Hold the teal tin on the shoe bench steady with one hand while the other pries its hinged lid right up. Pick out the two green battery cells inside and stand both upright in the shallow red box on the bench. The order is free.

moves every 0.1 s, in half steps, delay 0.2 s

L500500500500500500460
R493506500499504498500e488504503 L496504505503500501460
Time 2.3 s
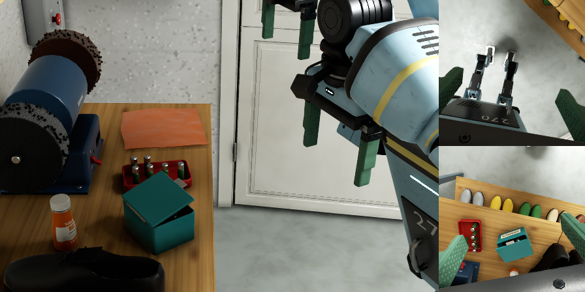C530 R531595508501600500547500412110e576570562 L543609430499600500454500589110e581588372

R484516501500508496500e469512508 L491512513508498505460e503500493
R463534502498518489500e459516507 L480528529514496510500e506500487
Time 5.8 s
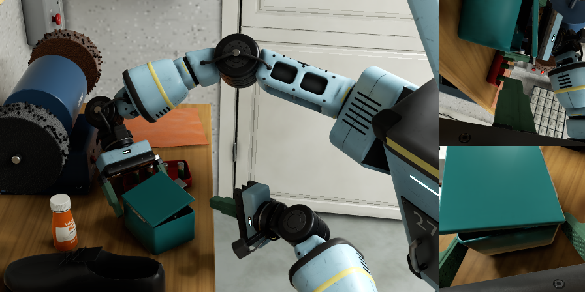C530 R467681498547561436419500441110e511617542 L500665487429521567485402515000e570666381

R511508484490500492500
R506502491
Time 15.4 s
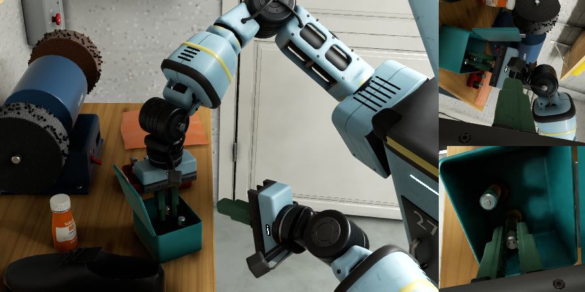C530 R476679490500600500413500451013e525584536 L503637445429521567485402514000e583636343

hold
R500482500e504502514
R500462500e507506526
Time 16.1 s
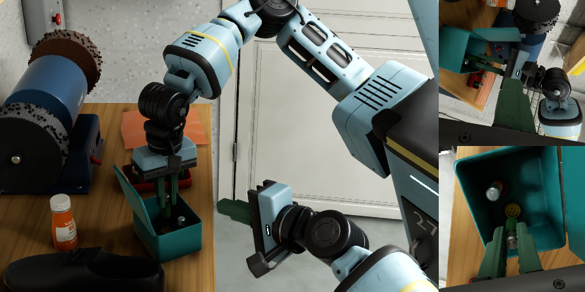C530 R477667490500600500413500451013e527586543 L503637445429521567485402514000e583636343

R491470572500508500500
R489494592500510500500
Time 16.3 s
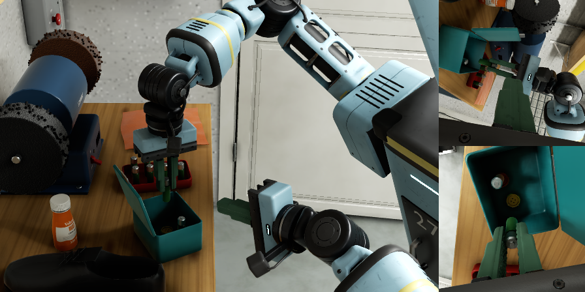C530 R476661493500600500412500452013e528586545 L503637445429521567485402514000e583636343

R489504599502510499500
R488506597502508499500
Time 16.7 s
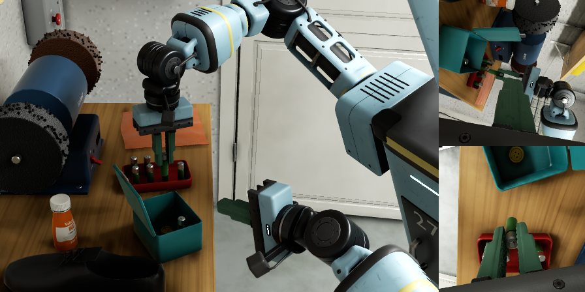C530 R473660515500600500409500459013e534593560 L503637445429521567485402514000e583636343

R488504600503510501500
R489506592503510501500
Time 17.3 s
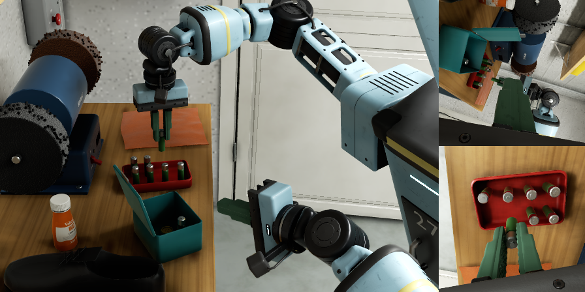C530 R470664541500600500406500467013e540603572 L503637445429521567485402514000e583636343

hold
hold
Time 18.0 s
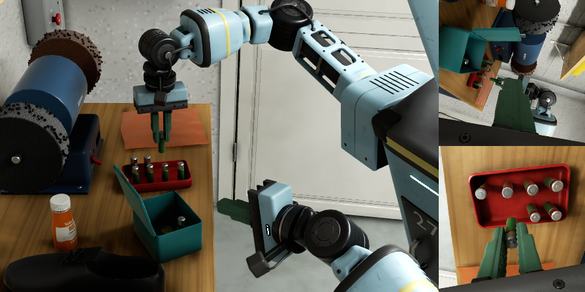C530 R470666542500600500405500467013e541605573 L503637445429521567485402514000e583636343

R501558502
R500544500
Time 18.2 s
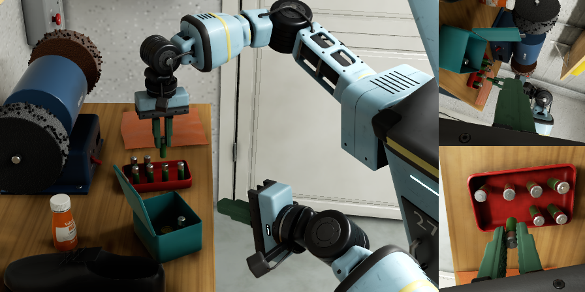C530 R471671542500600500405500467013e540608574 L503637445429521567485402514000e583636343

R500528500
R500516500
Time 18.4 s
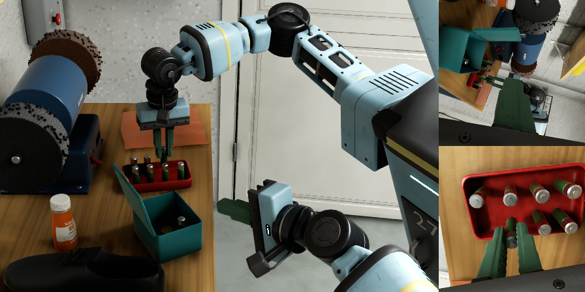C530 R471677542500600501405501467013e540609574 L503637445429521567485402514000e583636343

R500508500
R500504500
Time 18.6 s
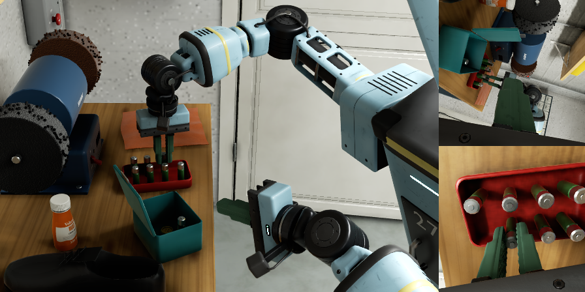C530 R471680542500600501405500467013e539610574 L503637445429521567485402514000e583636343

hold
hold
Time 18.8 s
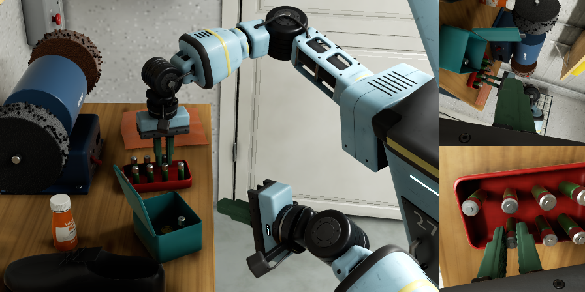C530 R471680542500600501405500467013e539610574 L503637445429521567485402514000e583636343

R500502500500498500510
R500500500
hold
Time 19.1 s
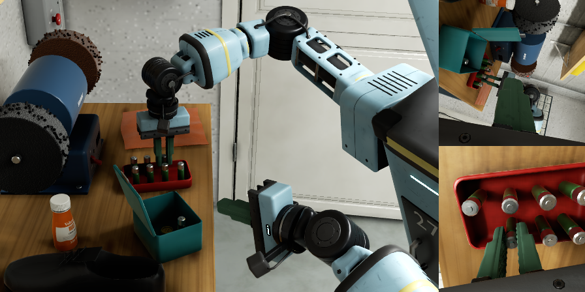C530 R471681542500600501406500467017e539610574 L503637445429521567485402514000e583636343

hold
hold
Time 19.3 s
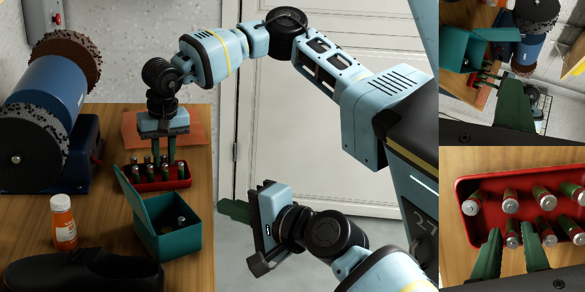C530 R471681542500600501406500467023e539610574 L503637445429521567485402514000e583636343

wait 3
R500482500500502500504
R502460499500500500500
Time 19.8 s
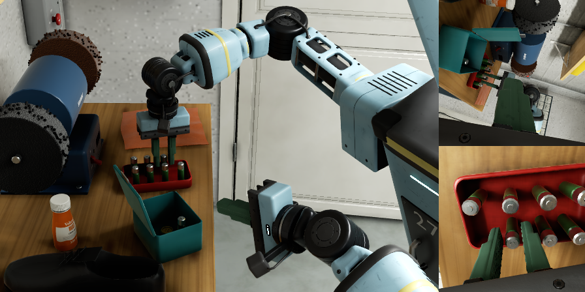C530 R471680542500600501406500467023e539610574 L503637445429521567485402514000e583636343

R504438491500494500500
R505430478500484500500
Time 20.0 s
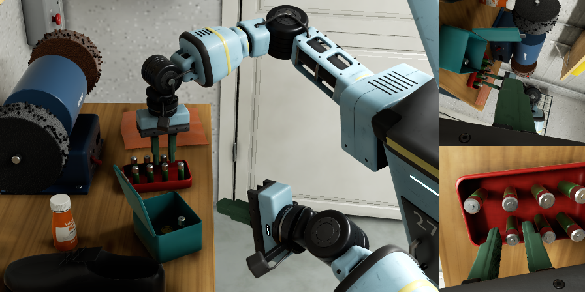C530 R471676542500600501406500467027e540609574 L503637445429521567485402514000e583636343

R510450451499466498500
R515482429499450498500
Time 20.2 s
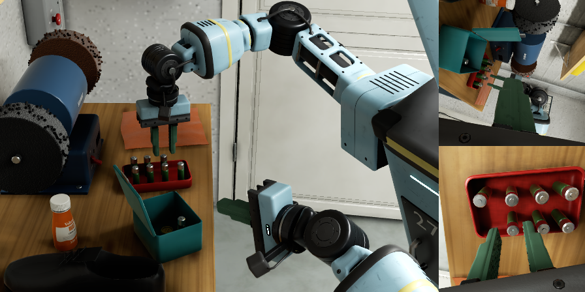C530 R472669540500600501408500462027e541605573 L503637445429521567485402514000e583636343

R517502418502444499500
R517504418500444500500
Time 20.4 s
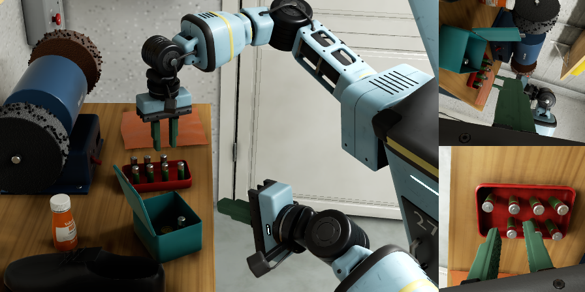C530 R473666532500600500416500445027e539603571 L503637445429521567485402514000e583636343

R517504418500442500500
R517504418500442500500
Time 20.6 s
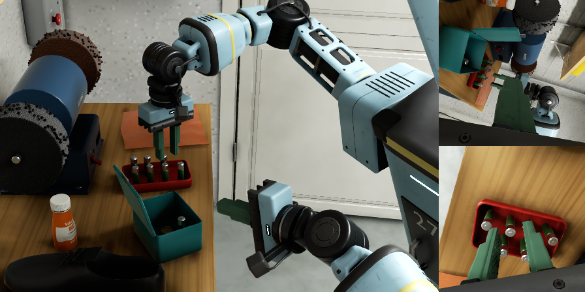C530 R475666523500600501430501429027e537600568 L503637445429521567485402514000e583636343

R517504418499444498500
R517504418499444498500
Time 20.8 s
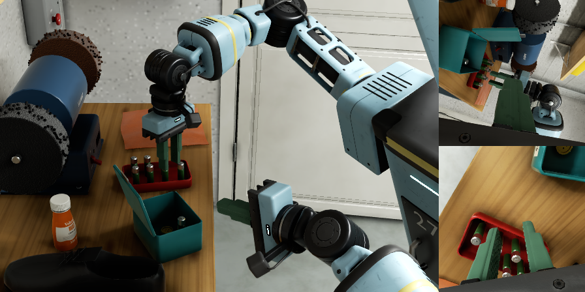C530 R477667517500600501443501418027e536599566 L503637445429521567485402514000e583636343

R517504418500442500500
R517504418500442500500
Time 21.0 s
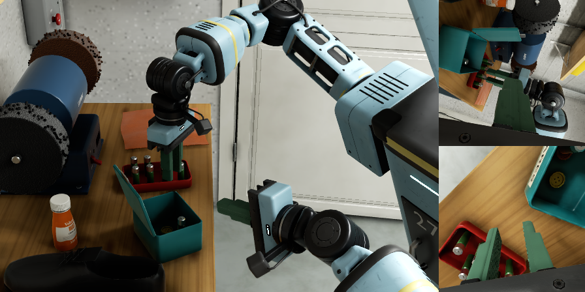C530 R479667505500600501467501406027e531596559 L503637445429521567485402514000e583636343

R518504420499444498500
R516504421497446499500
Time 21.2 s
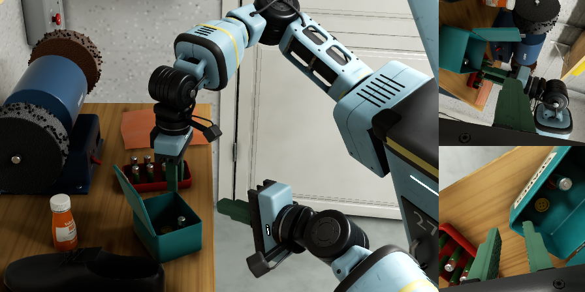C530 R481668497500600502489502401027e528594554 L503637445429521567485402514000e583636343

R514504437498456501500
R510502456500468500500
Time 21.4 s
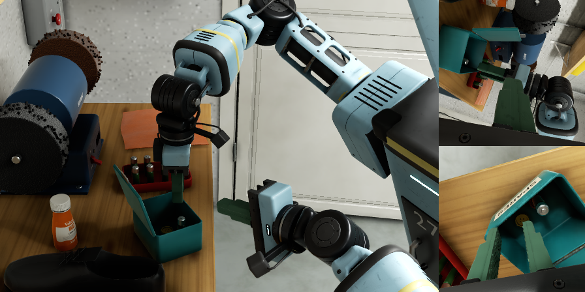C530 R483668490500600501505501400027e527593551 L503637445429521567485402514000e583636343

R505500478500482500500
hold
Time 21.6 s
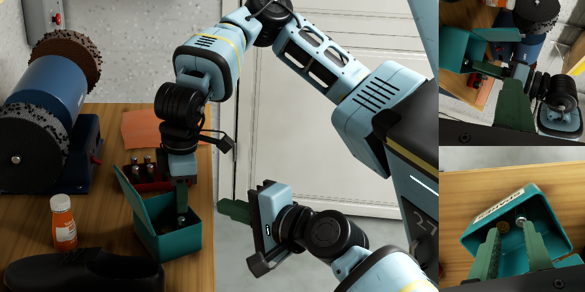C530 R484668483500600501523501403027e524591544 L503637445429521567485402514000e583636343

R500500500
hold
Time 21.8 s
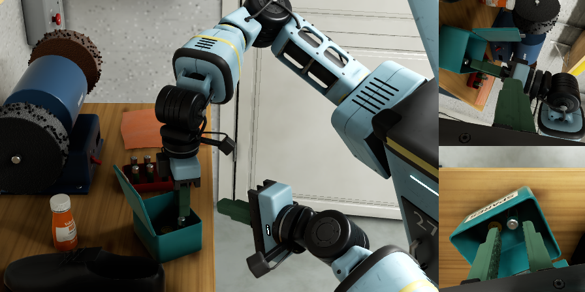C530 R484668482500600501525501403027e523591544 L503637445429521567485402514000e583636343

R500502500
R498514501499502498500
R496528500
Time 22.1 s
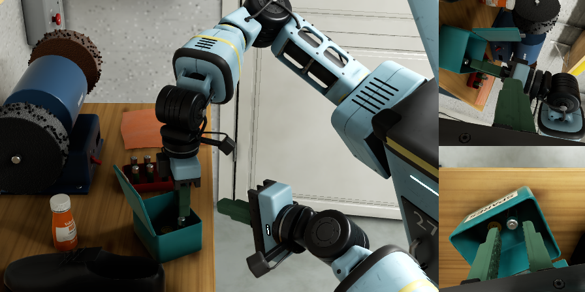C530 R484668481500600501525501403027e523591544 L503637445429521567485402514000e583636343

R496536500
R497540499498500501500
